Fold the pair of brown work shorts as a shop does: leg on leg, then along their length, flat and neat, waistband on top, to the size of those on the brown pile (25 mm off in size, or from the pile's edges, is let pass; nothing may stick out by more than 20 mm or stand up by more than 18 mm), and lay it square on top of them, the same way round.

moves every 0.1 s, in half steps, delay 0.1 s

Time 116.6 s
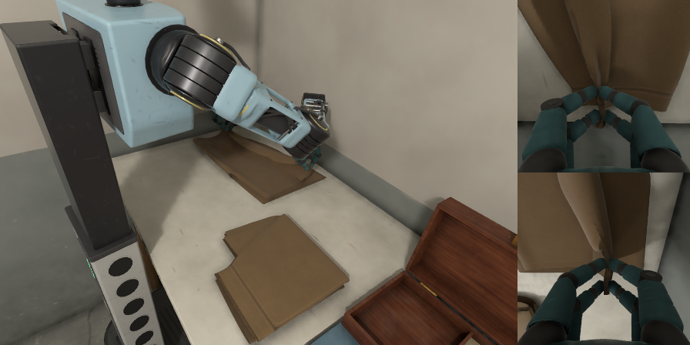C535 R543647476500600500583500556000t519497631i519513631m481512631r481496632e525580402 L468650547500600500417500444000t519500629i519484629m481489627r481505627e404598503

Re510534499 Le503540509
Re508530499 Le505534509
R499500498e507524502 L497500499e504528507
Re505518503 Le504522507
hold
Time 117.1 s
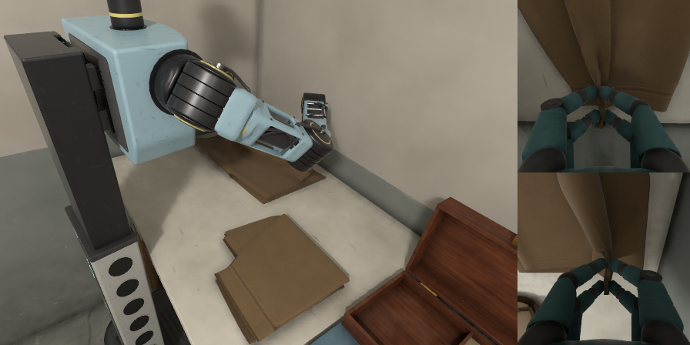C535 R543647476500600500583500556000t519497631i519513631m481512631r481496632e527586400 L468650547500600500417500444000t519500629i519484629m481489627r481505627e404606505

R499500496
hold
hold
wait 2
R504508501 L502504499500502500500
R512516504 L504510499
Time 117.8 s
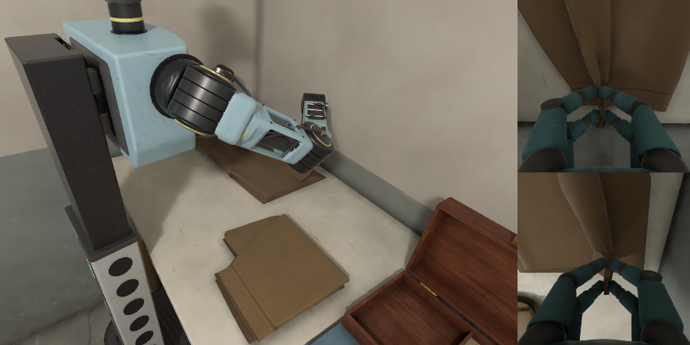C535 R544647476500600500583500556000t519497631i519513631m481512631r481496632e528587401 L468650547500600500417500444000t519500629i519484629m481489627r481505627e404606505

R518524509 L506516500
R520528510 L507520502
R520530510 L506522504
R518530509 L505522503
R515528506 L505522503
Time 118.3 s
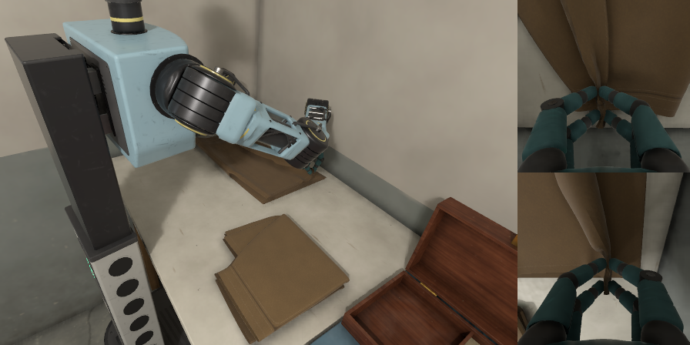C535 R548654478500600500583500556000t519497631i519513631m481512631r481496632e525586406 L469655548500600500417500445000t519500629i519484629m481489627r481505627e406606505

R512526504 L503520501
R509524503 L503518501
R509522501 L502518499
R506518500 L501516497
R504514499 L499512498
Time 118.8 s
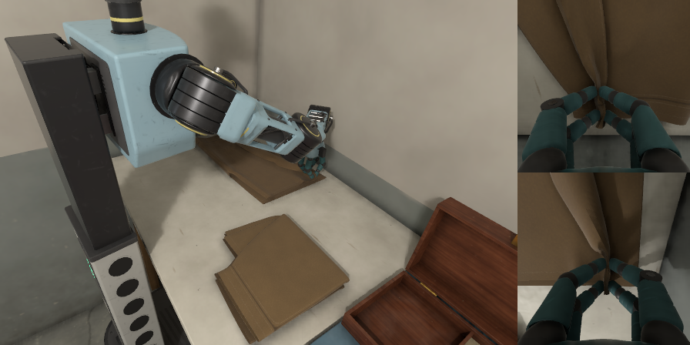C535 R550659480500600500583500556000t519497631i519513631m481512631r481496632e522586410 L470659548500600500417500445000t519500629i519484629m481489627r481505627e407606504

L499508498
hold
hold
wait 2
R499502496
hold
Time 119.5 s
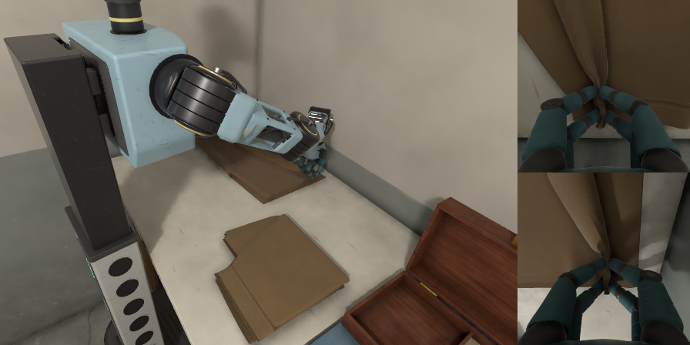C535 R551660480500600500583500556000t519497631i519513631m481512631r481496632e522586411 L470660548500600500417500445000t519500629i519484629m481489627r481505627e407606504

Rt500521487i500469481m500468480r500532477 Lt500484490i500528485m500521489r500481488
Rt500504495i500484492m500484491r500514490 Lt500500498i500514494m500508497r500495497
Rt500481500i500508500m500509499r500485499 Lt500521502i500493501m500488503r500518504
Rt500473501i500521501m500521500r500471500 Lt500532503i500482502m500478504r500529505
Rt500474501i500525502m500525501r500468500 Lt499532501i500477502m500475503r500530503
Rt500482500i500518501m500517501r500478500 Lt500518500i500484501m500481501r500519501
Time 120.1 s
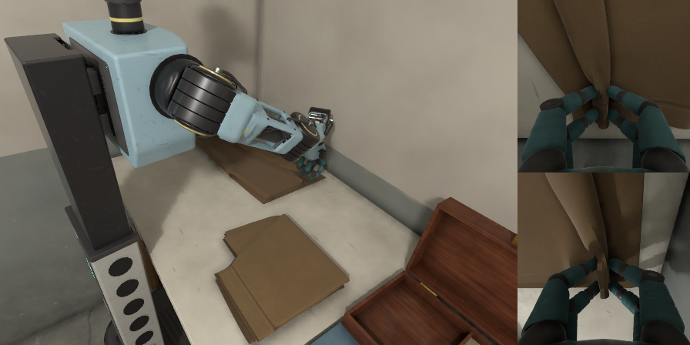C535 R551660480500600500583500556020t519482631i519518630m481518631r481485631e522586411 L470660548500600500417500445021t519518631i519480630m481480630r481517630e407606504

Rt500492499i500507500m500507500r500489499 Lt500506500i500493500m500493500r500512500
Rt500498500r500498500 Li500499500m500499500r500508500
Rr500501500 Lt500499500
R499498498 L499498498t500498500i500503500m500503500r500498500
R500496500 L502496499t500495499i500508499m500508499r500489499
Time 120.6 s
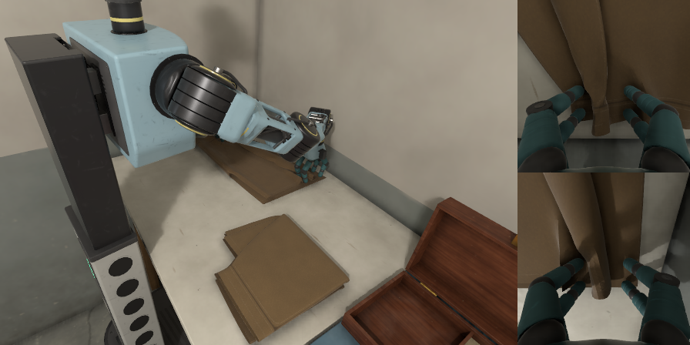C535 R551660480500600500583500556052t519466631i519534632m481534631r481465631e522586411 L470660548500600500417500445053t519535631i519466631m481465631r481538631e407606504

R502494499 L502494499t500492499i500513498m500513498r500484498
R502492499 L503492501i500510499m500509499r500488499
R504486499 L504486501t500495500
R504480501 L508480504t500503500i500493501m500494501r500505501
R508472504 L510472505t500508500i500489501m500490501r500510501
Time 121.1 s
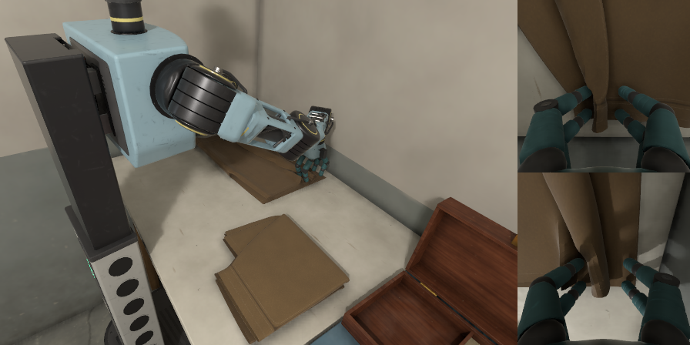C535 R551659480500600500583500556052t519466631i519534632m481534631r481466631e522585411 L471659549500600500417500445033t519526630i519477630m481476630r481524630e408606505

R510468505 L513468506t500507501m500491501
R508462506 L515462506t500504501
R508458506 L515458506
R504452505 L516452503
R499450503 L513450502
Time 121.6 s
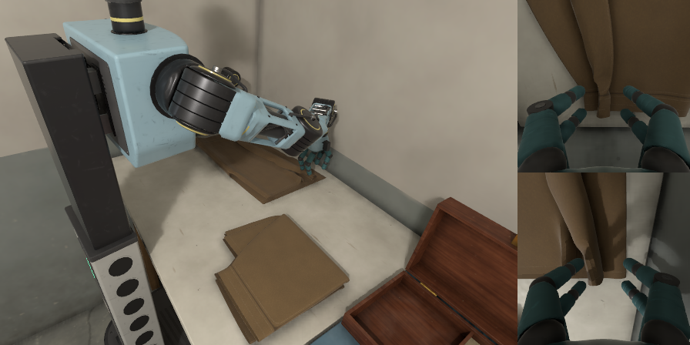C535 R553652482500600500583500556052t519466631i519534632m481534631r481466631e523583412 L474652551500600500417500445051t519534631i519467631m481467631r481533631e411604507

R490450501 L512450498
R483452499 L510452492
R480456496 L509456491
R477464495 L509464489
R480474496 L507474489
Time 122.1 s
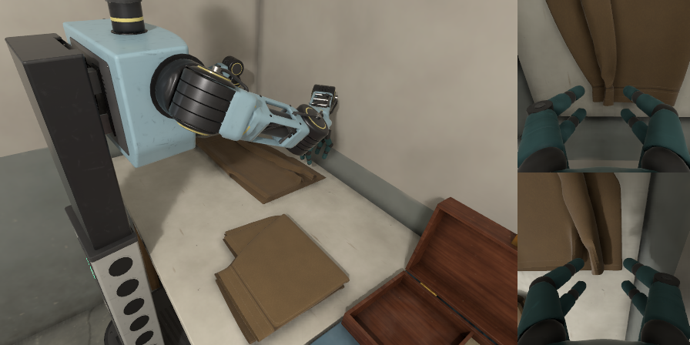C535 R551642483500600500583500556052t519466631i519534632m481534631r481466631e526581410 L477642550500600500417500445051t519534631i519467631m481466631r481533631e414602509

R484482497 L505482490
R489490497
hold
hold
hold
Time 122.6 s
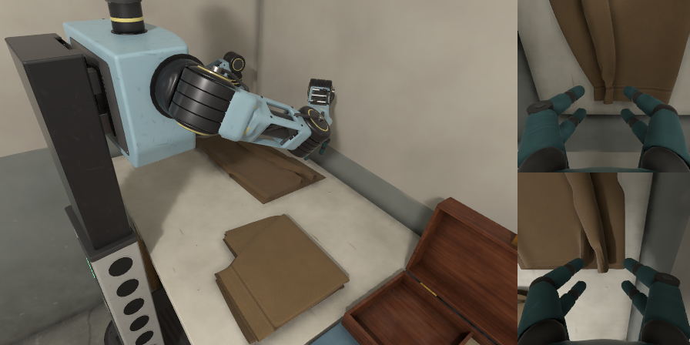C535 R548638482500600500583500556052t519466631i519534632m481534631r481466631e527581409 L478638549500600500417500445051t519534631i519467631m481466631r481533631e415601509

R493502492501500497500t500510500i500490500m500490500r500510500 L496502499502500499500
R486506484504500494500t500512500i500488500m500488500r500512500 L493508498503500497500
R477512474507500489500t500513500i500488500m500488500r500512500 L489514499503500495500
R468516467510500486500t500513500i500487500m500487500r500512500e516530442 L487520500504500494500
R461520460511500484500t500512500i500487500m500487500r500512500 L485526501504500492500
R458524457513500481500t500506500i500493500m500492500r500511500 L485530501506500492500
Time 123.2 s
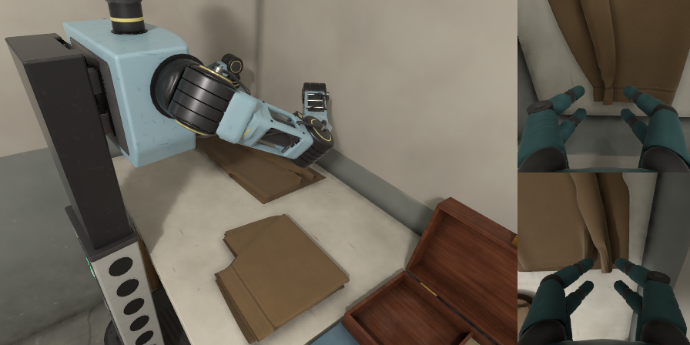C535 R544640479508600505583491556020t519483632i519519632m481519632r481480631e529587398 L476641549503600502417503445051t519534631i519467631m481466631r481533631e411604508

R459528459515500480500t500504499i500493499m500493499r500506499 L485532501506500492500
R462532462515500480500t500503499 L485534501508500491500
R468534467515500480500t500507497i500490496m500491496r500507497 L485534501508500491500
R472536472514500478500t500502499i500496498m500496498r500503499 L487534500507500489500
R478538478514500478500t500504498i500492497m500492497r500508497 L490532501505500490500
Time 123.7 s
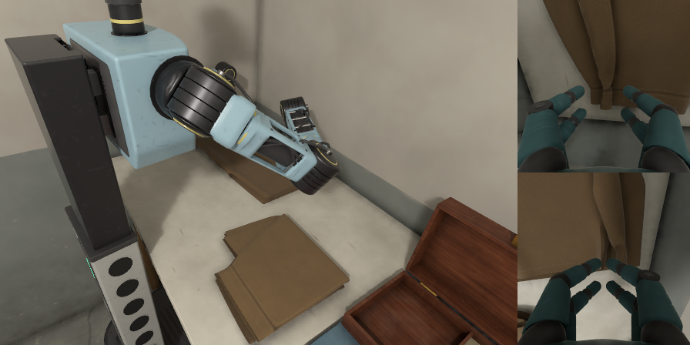C535 R537646471521597515580474554003t519491630i519510631m481510630r481489630e529592387 L474648550508599506417510445051t519534631i519467631m481466631r481534631e406606505

R479538482513500481500t500506498i500490496m500490496r500511496 L489532499506500492500
R482538485511500484500i500491496r500510496 L491530499504500494500
R487536487511500484500t500497502i500505502m500505502r500496502 L493528498504500494500
R491532491510500486500 L496524499504500494500
R493530492509500489500 L496520499504500494500
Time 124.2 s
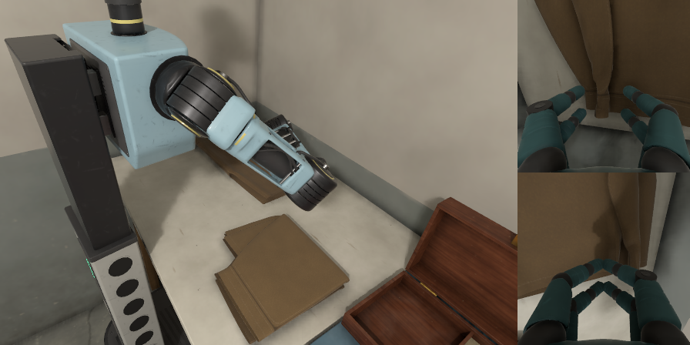C535 R533654468535591523575458550000t519493630i519506629m481506629r481493629e527597380 L472655550514599510418517446051t519534631i519467631m481466631r481534631e401609502

R494522496506500492500 L497516499
R497518497504500492500m500501501 L497510499
R505510503503500495500 L503506501501500497500
R515504508 L508502504
R523500513 L513500506
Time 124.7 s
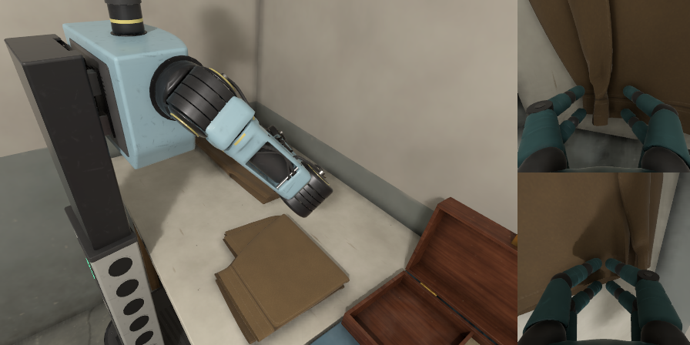C535 R533660467542587527572450548004t519490631i519510631m481511631r481490631e525599378 L472659551517598512418521446051t519534631i519467631m481466631r481534631e400610501

R527498518e508490518 L515498508
R532500519 L516498509
R532498521 L516500509r500500501
R535498522 L518498511
R535498524t500499500 L518500511500500500500
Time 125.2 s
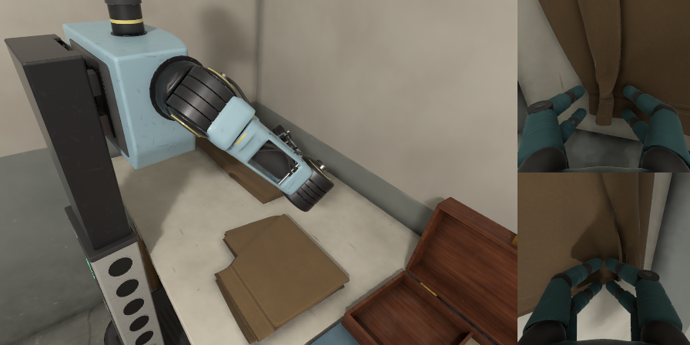C535 R540660472541587527572450548004t519490631i519510631m481511631r481490631e526597383 L475659553517598512418521446051t519534631i519467631m481466631r481535631e404609502

R537498523 L518498511
R537498523 L518500511r500498500
R537498523t499500500 L519498513
R537500523 L519500513
R538498525 L521498512r500497500
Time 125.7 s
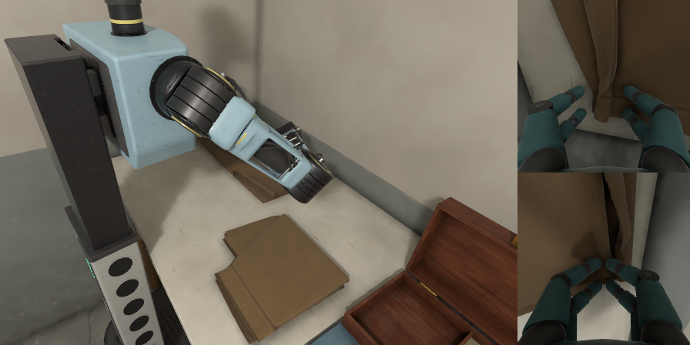C535 R547660477541587527572450548005t519489631i519510631m481511631r481490631e526596387 L479659555517598511418520446051t519534631i519467631m481466631r481535631e408607504

R538498525 L521500512
R537500523 L518500511
R535500522 L518500511
R532500519 L516498509r500497499
R529498518t501500500 L516498509
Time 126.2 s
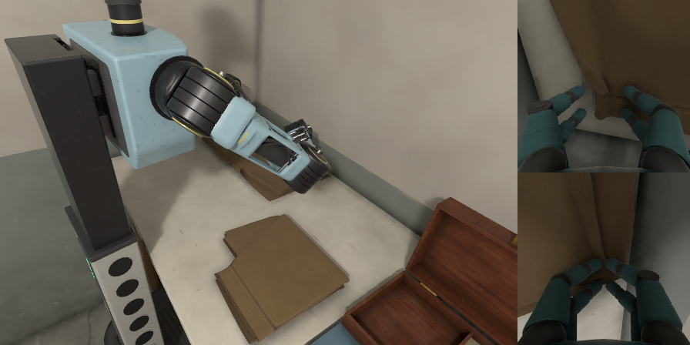C535 R556660483541587527572450548005t518489631i519510631m481511631r481490631e526595393 L484659558517598511418520446051t519534631i519467631m481466631r481535631e413605506

R528498516 L513500508
R524498515 L513498506r500499500
R515500508 L508498504
hold
Lr500500501
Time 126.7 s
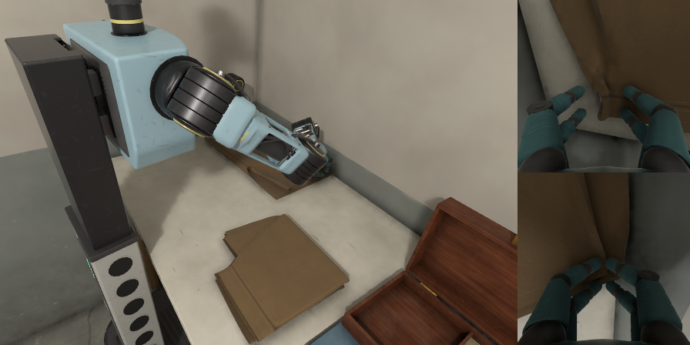C535 R561660486541587527572450548004t519490631i519510631m481511631r481490631e525593398 L487659561517598511418521446051t519534631i519467631m481466631r481533631e417603507

Lr500500501
Rt499500500 Lr500501500
R502498499t499493500i500507500m500506499r500494500
R500494500t499479500i500519500m500518500r500482500 L499494498
R499490498t500470499i500523500m500523500r500477500e506490504 L499490498
R499486496t500471498m500518500r500482500 L499484498
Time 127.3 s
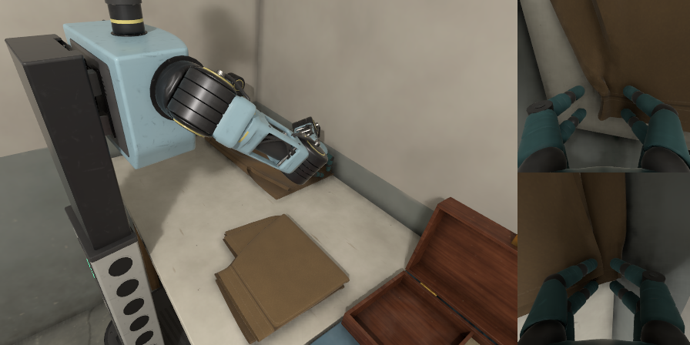C535 R562659487542587528572450548024t518480630i519521631m481520631r481480631e525593398 L487658561517598511418521446051t519534631i519467631m481466631r481534631e417603507

R496486495499500503500t500475499r500489500 L499482496499500503500
R494482496497500503500t500482499 L501478496
R494478496496500506500r500498500 L501474496499500503500
R495470497496500506500t500503501i500495499m500494499r500506499 L501470496499500503500
R492464496496500506500t500518501i500484497m500483497r500517497 L500468494499500503500
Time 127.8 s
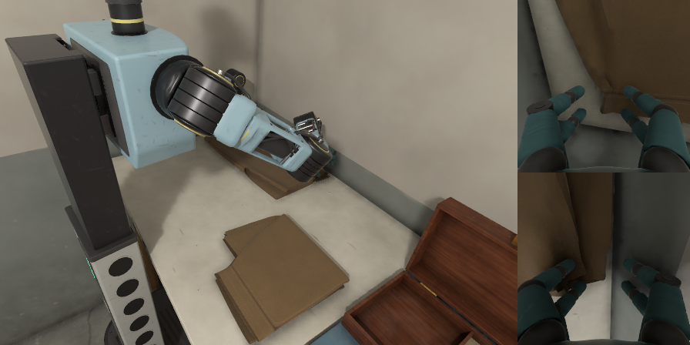C535 R561654486539588526574453549064t518454629i519533631m481533631r481467631e527590397 L487653560516598511418519446051t519534631i519467631m481466631r481534631e417602508

R490458495494500508500t500528498i500472492m500472492r500529492 L499464490497500503500
R485456492493500511500t500505501i500505501m500506501r500494501 L499460485497500505500
R477448487492500513500 L503454476496500506500
R465442482491500516500 L505450465496500508500
R453440478487500519500t500497501 L508448453494500508500
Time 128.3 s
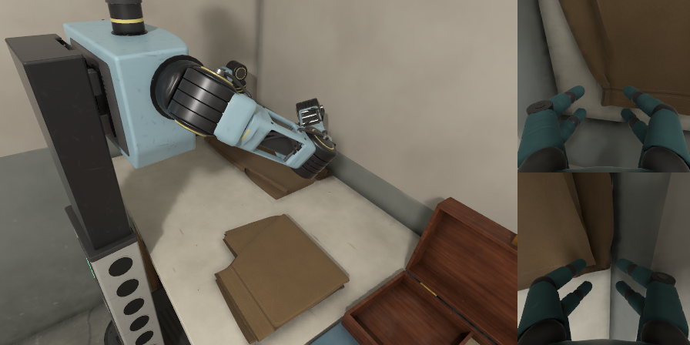C535 R558645485533592522577460551045t518467631i519529630m481529631r481471631e529588397 L487646557513599509418516445051t519534631i519467631m481466631r481534631e418601508

R446442476485500520500 L506450448
R446448476485500520500 L506460449496500506500
R448454477485500520500 L506468454
R451462479487500519500 L506476460
R451466480489500516500 L504480463
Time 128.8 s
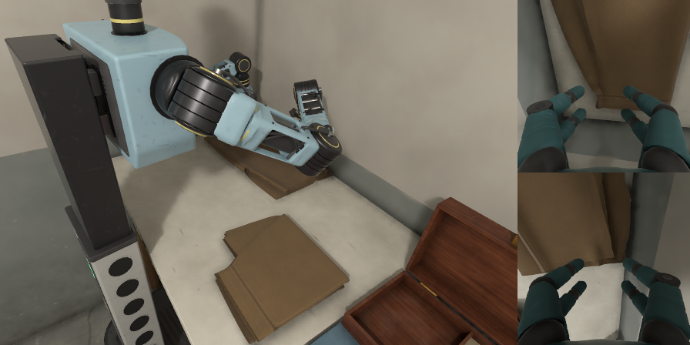C535 R546633479518598512581478554052t518466631i519534631m481534631r481466631e531585396 L489636546509599506417511445051t519534631i519467631m481466631r481534631e420602507

R454472484489500516500e503488509 L504484467
R457476485490500514500 L503486470
R460480486492500513500 L504490473
R464484487493500511500 L503494476
R468488487493500511500 L502496480
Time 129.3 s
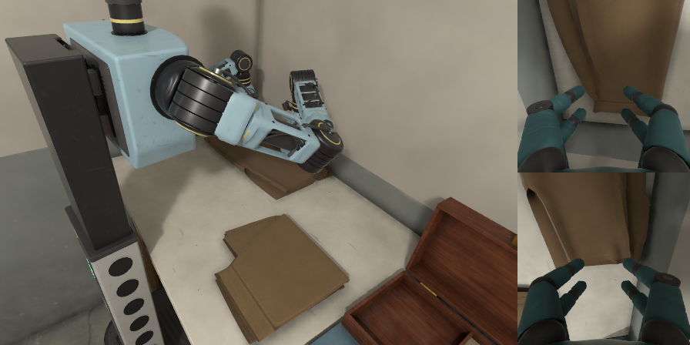C535 R537628476509599506583489555052t518466631i519534631m481534631r481466631e532584397 L490633541509599506417511445051t519534631i519467631m481466631r481534631e420603505

R473490490494500508500 L501496485
R483494493496500506500
L500498494
hold
hold
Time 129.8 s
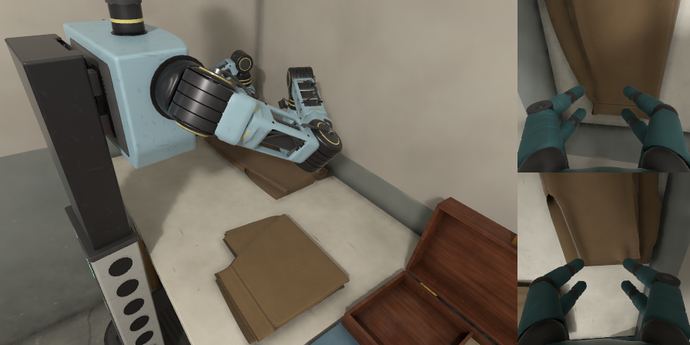C535 R533627475504600503583495555052t518466631i519534631m481534631r481466631e531584398 L490633538509599506417510445051t519534631i519467631m481466631r481534631e420603504

hold
R491504499500488500500t500494500i500506500m500506500r500494500 L494504496501512502500t500506500i500494500m500494500r500506500
R484510497498474501500 L492508494501526502500i500493500
R479516494498462501500 L489512491501536504500
R479518494498458501500i500503500 L487514492501540504500
R479518494498458501500 L486516490501542504500
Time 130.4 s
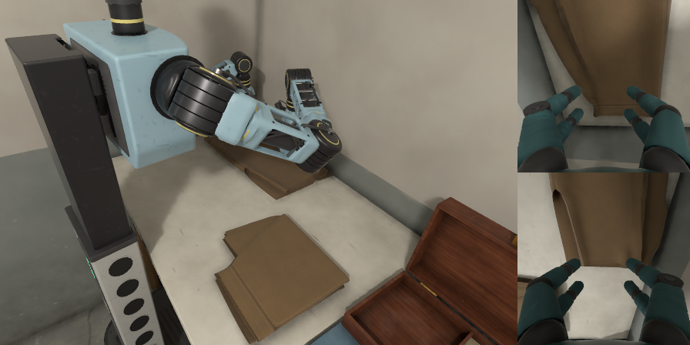C535 R531628475504600502575496566062t518461631i519539631m481539631r481461631e531584398 L490634538508600505411510456062t519539631i519461631m481461631r481539631e419604505

R479518494498456501500 L486516490501542504500
R477518495498456501500 L486516490502544506500
R477520495498454501500 L486516490502544506500
R477520495498454501500 L486516490501544504500
R479520494498454501500 L486516490499544504500
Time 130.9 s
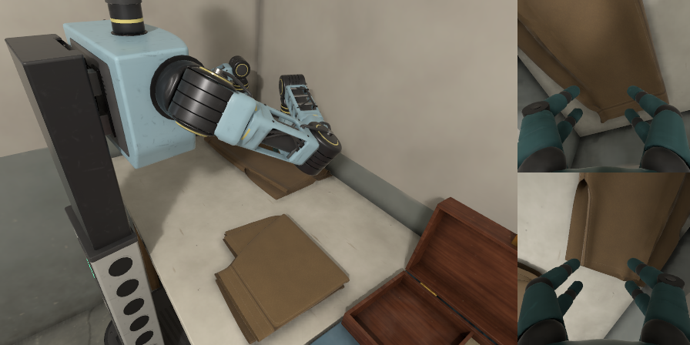C535 R526633474503600502546497589064t518460631i519540631m481540631r481460631e531585397 L486639536506600504401506491064t519540631i519460631m481461631r481540631e414604507

R479522494498454501500 L487516492499542504500
R479522494498454501500 L487518492499542504500
R479522494498454501500 L487518492501542502500
R482522496498456501500 L486518490501540502500
R484522495498458501500 L488518489501538502500
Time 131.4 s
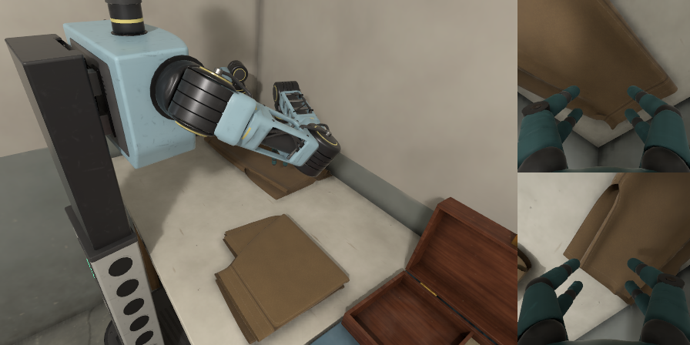C535 R522638473502600501516499599064t518460631i519540631m481540631r481460631e530586397 L484642534504600503402504520064t519540631i519460631m481461631r481540631e411603508

R484522497500458500500 L489516491499536504500
R484522497500460500500 L491516492499534504500
R486522496500460500500 L491516492499534503500
R489522497498462501500 L491516492501532502500
R489522497498462501500 L489516493501532502500
